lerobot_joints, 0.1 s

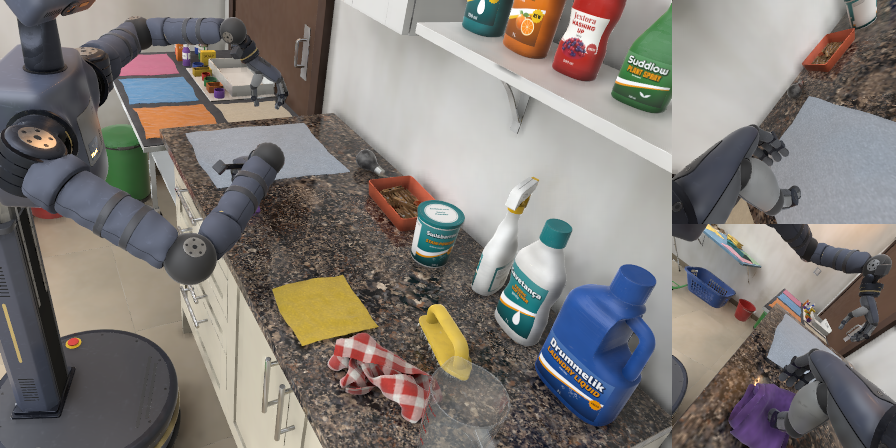R joints 65 24 -66 96 101 -67 -45, 445 55 766, -6 20 -98, -28 94 21, 42, tips 15 19 124, 21 75 126, 4 75 126, -12 76 122, -27 78 109. L joints 93 81 -80 110 79 -68 26, 517 397 867, 0 0 -100, -100 8 0, 45, tips 15 -17 124, 21 -76 125, 4 -77 125, -13 -77 122, -28 -78 109. Torso joints 674. Base. Camera 434 -1147 1509, 18 81 -56, 98 -13 12
{"right_j1.pos": 65.1, "right_j2.pos": 24.1, "right_j3.pos": -66.4, "right_j4.pos": 96.2, "right_j5.pos": 101.4, "right_j6.pos": -67.3, "right_j7.pos": -44.8, "right_grip.pos": 43, "right_thumb_x.pos": 15.0, "right_thumb_y.pos": 18.6, "right_thumb_z.pos": 124.3, "right_index_x.pos": 20.7, "right_index_y.pos": 75.3, "right_index_z.pos": 125.6, "right_middle_x.pos": 4.0, "right_middle_y.pos": 75.0, "right_middle_z.pos": 125.5, "right_ring_x.pos": -12.1, "right_ring_y.pos": 76.1, "right_ring_z.pos": 121.5, "right_little_x.pos": -27.4, "right_little_y.pos": 77.7, "right_little_z.pos": 109.4, "left_j1.pos": 93.1, "left_j2.pos": 81.2, "left_j3.pos": -80.1, "left_j4.pos": 109.5, "left_j5.pos": 79.3, "left_j6.pos": -68.4, "left_j7.pos": 25.6, "left_grip.pos": 46, "left_thumb_x.pos": 15.3, "left_thumb_y.pos": -16.9, "left_thumb_z.pos": 124.1, "left_index_x.pos": 20.8, "left_index_y.pos": -76.4, "left_index_z.pos": 125.1, "left_middle_x.pos": 4.0, "left_middle_y.pos": -76.7, "left_middle_z.pos": 125.1, "left_ring_x.pos": -12.6, "left_ring_y.pos": -76.7, "left_ring_z.pos": 121.7, "left_little_x.pos": -28.0, "left_little_y.pos": -78.3, "left_little_z.pos": 109.2, "t1.pos": 674.3, "forward.pos": 0.0, "left.pos": 0.0, "turn_left.pos": 0.0}

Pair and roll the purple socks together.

{"right_j1.pos": 66.1, "right_j2.pos": 23.9, "right_j3.pos": -66.2, "right_j4.pos": 96.4, "right_j5.pos": 101.6, "right_j6.pos": -68.1, "right_j7.pos": -43.8, "right_grip.pos": 61, "right_thumb_x.pos": 15.0, "right_thumb_y.pos": 4.6, "right_thumb_z.pos": 124.3, "right_index_x.pos": 20.7, "right_index_y.pos": 86.3, "right_index_z.pos": 125.6, "right_middle_x.pos": 4.1, "right_middle_y.pos": 87.0, "right_middle_z.pos": 125.5, "right_ring_x.pos": -12.1, "right_ring_y.pos": 87.1, "right_ring_z.pos": 121.5, "right_little_x.pos": -27.4, "right_little_y.pos": 88.7, "right_little_z.pos": 109.4, "left_j1.pos": 93.1, "left_j2.pos": 81.2, "left_j3.pos": -80.1, "left_j4.pos": 109.5, "left_j5.pos": 79.3, "left_j6.pos": -68.4, "left_j7.pos": 25.6, "left_grip.pos": 46, "left_thumb_x.pos": 15.3, "left_thumb_y.pos": -17.1, "left_thumb_z.pos": 124.0, "left_index_x.pos": 21.0, "left_index_y.pos": -76.9, "left_index_z.pos": 124.9, "left_middle_x.pos": 4.0, "left_middle_y.pos": -76.8, "left_middle_z.pos": 125.1, "left_ring_x.pos": -12.5, "left_ring_y.pos": -76.8, "left_ring_z.pos": 121.4, "left_little_x.pos": -28.4, "left_little_y.pos": -77.5, "left_little_z.pos": 109.5, "t1.pos": 674.3, "forward.pos": 0.1, "left.pos": 0.0, "turn_left.pos": 0.0}
